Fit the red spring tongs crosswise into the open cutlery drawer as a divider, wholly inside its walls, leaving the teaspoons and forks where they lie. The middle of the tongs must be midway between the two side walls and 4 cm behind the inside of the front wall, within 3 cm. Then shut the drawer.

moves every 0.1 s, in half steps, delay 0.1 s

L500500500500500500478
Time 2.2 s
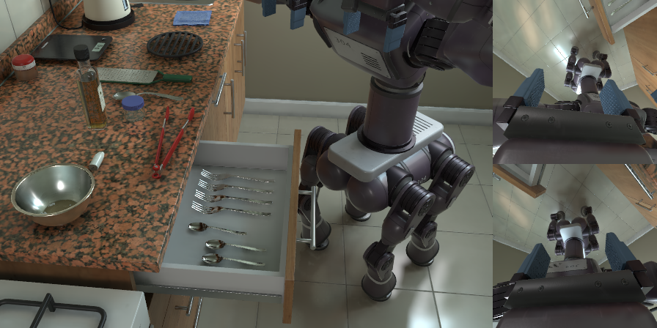C539 R522634562500600499438501579094e455606615 L561614492500600500438500579094e631599451

L487506501500498500500
L468514503500494500500e467504492
L442524503500488500500
L417534503500482500500
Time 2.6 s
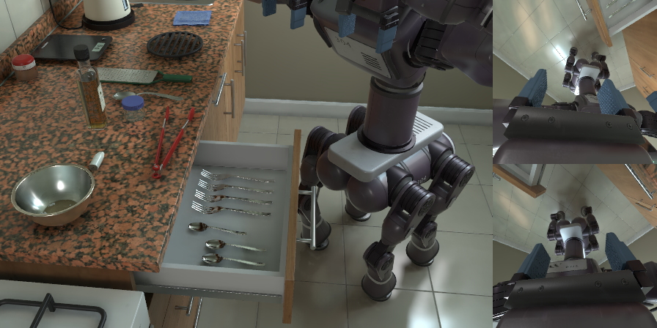C539 R522634562500600499438501579094e455606616 L557616493500600500436500577079e628599451

L404538506500480500500
L400540507500478500500
L398542506500478502500
L398544506500478502500
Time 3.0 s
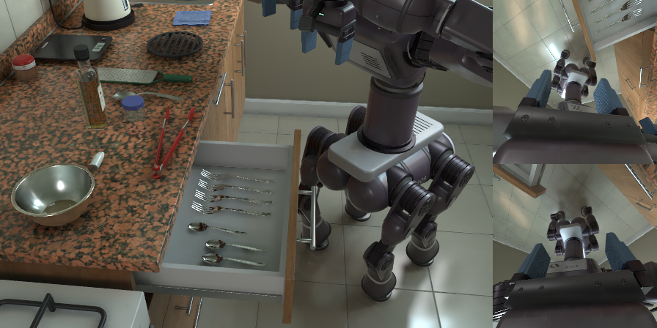C539 R522634562500600499438501579094e455606615 L537624494501600500425500566072e611599450

L398542506500478500500e410500516
L396542506500478500500e413498520
L398540504500478502500e412506522
L398542504500478502500e414514523
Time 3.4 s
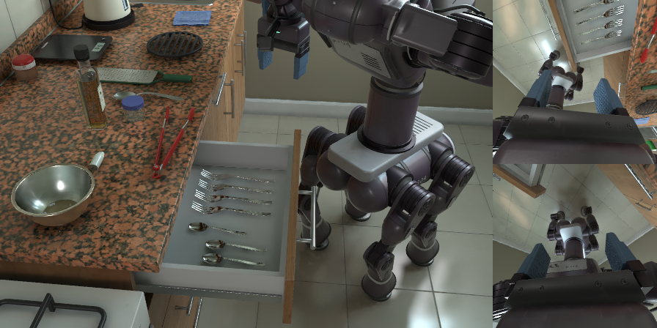C539 R522634562500600499438501579094e455606615 L515633496501600500415501553072e592599453

L398544504500476502500e415512529
L396544506500472502500
L398542506500474502500
L398544504500480502500
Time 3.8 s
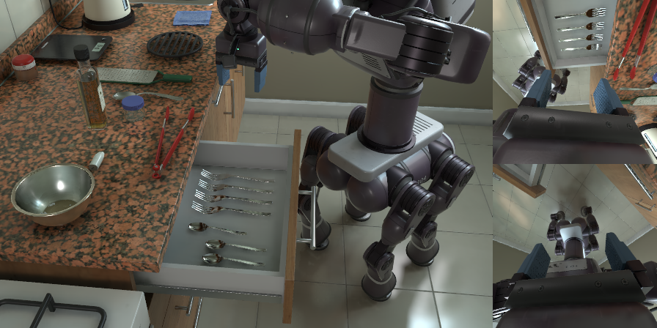C539 R522634562500600499438501579094e455606615 L494642497501600500407500537072e574602459

L398548504500482502500
L398548504500484502500
L402546505498484501500
L408544505498484501500e426528560
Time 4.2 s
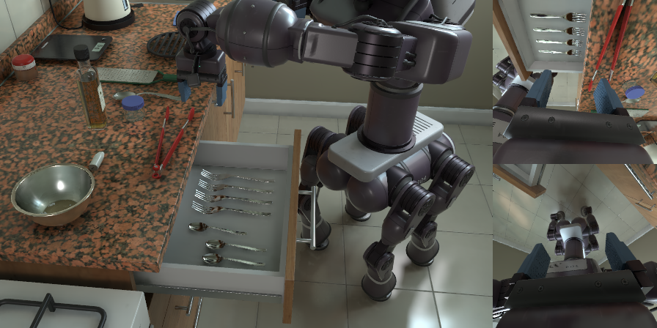C539 R522634562500600499438501579094e455606615 L472652498500600501403500525072e556609468

L419540503500484502500e435526558
L432532502500486502500
L448524502500490502500
L465516502500494502500
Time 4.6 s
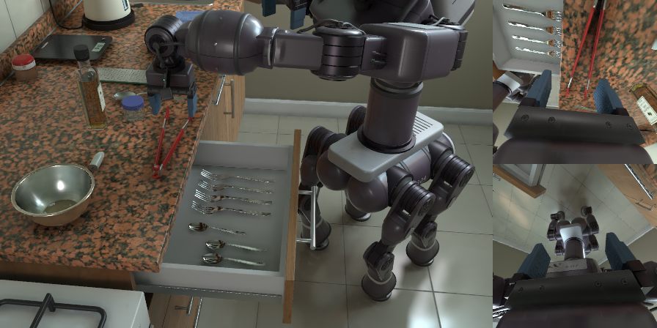C539 R522634562500600499438501579094e455606615 L456660499500600500401500514072e542615480

L480510499500496500500
hold
L498500500
hold
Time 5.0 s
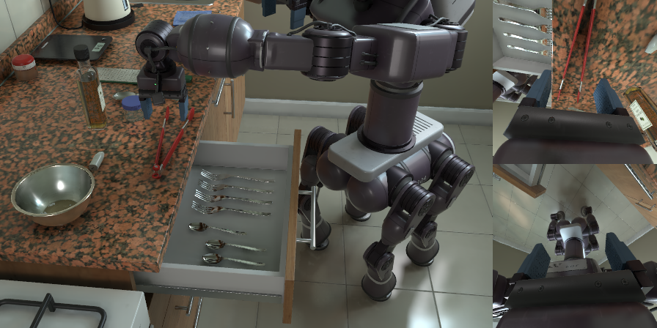C539 R522634562500600499438501579094e455606615 L452662499501600500401501512072e538618485

hold
hold
L498516500
L497534497
L497552497
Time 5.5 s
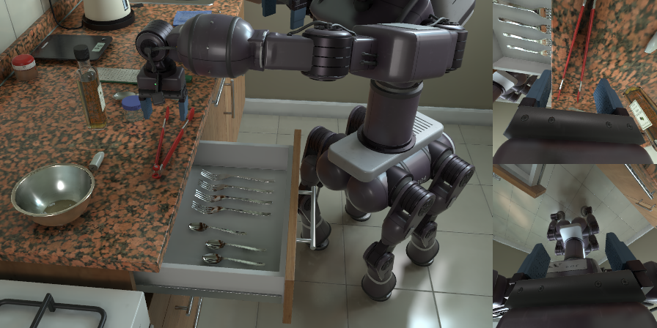C539 R522634562500600499438501579094e455606615 L452663499500600500401500512072e538619485

L497556497
L498550500
L498540500
L498536500e498512501
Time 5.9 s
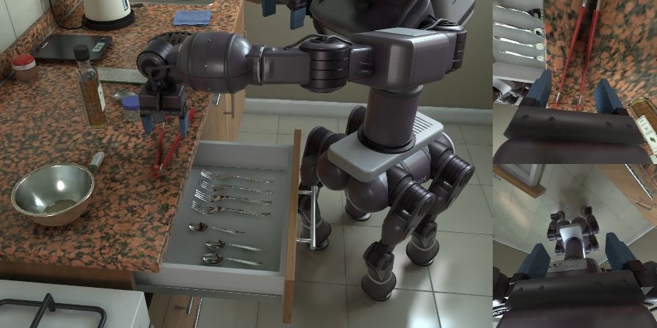C539 R522635562500600499438501579094e455606615 L452674499500600500401500512072e537625484

L498534500
L500530500
L502524500
L500512500
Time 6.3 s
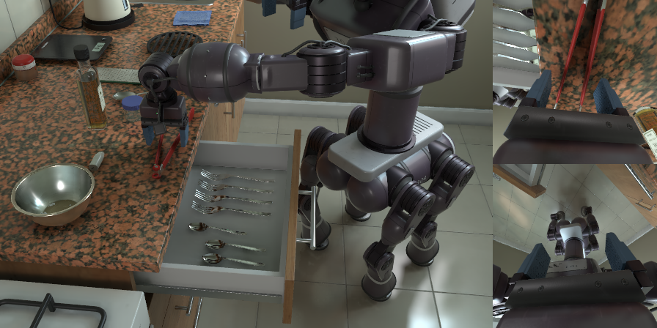C539 R522634562500600499438501579094e455606615 L451681499500600500401500512072e536628484

hold
hold
hold
L500502498500500500460
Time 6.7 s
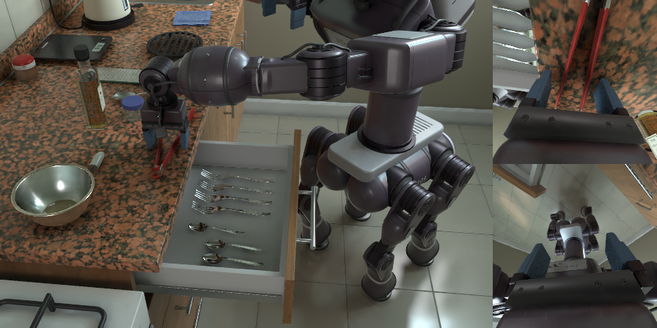C539 R522634562500600499438501579094e455606615 L451682499500600500401500512072e536629484

L500500500500500500460
L500500500500500500460
hold
L500500500500500500460
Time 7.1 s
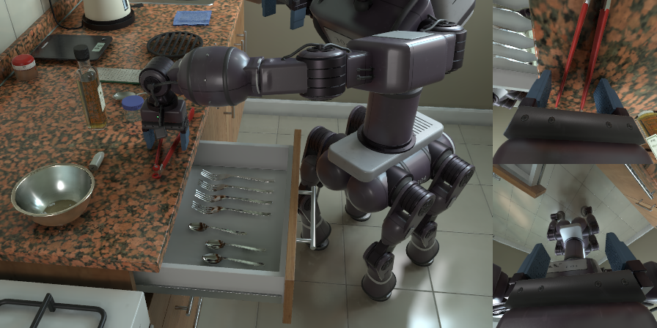C539 R522634562500600499438501579094e455606615 L451682499500600500401500512068e536629484

L500500500500500500460
L500500500500500500490
L500500500500500500490
L500500500500500500490
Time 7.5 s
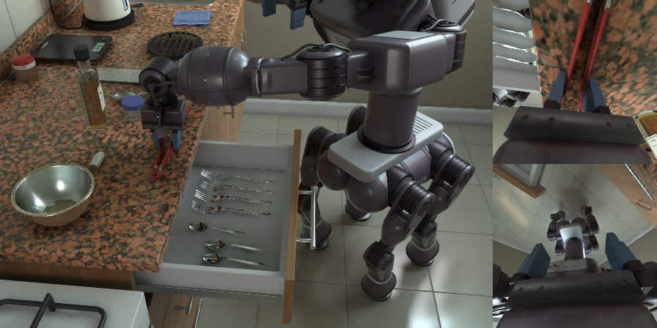C539 R522634562500600499438501579094e455606615 L451683499500600500401500512029e536629484

L500500500500500500492
L500500500500500500490
L500500500500500500492
L500500500500500500494
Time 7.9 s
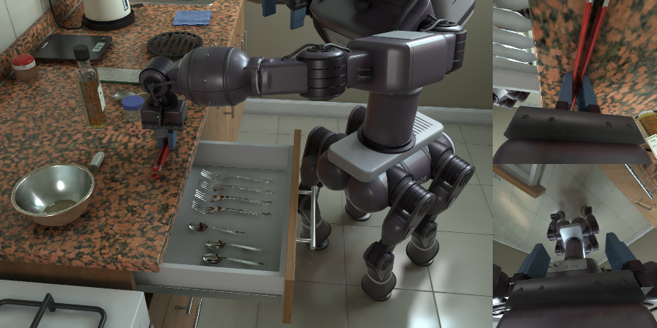C539 R522634562500600499438501579094e455606615 L451683499500600500401500512012e536629484

L500500500500500500494
L500500500500500500494
hold
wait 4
L502478499
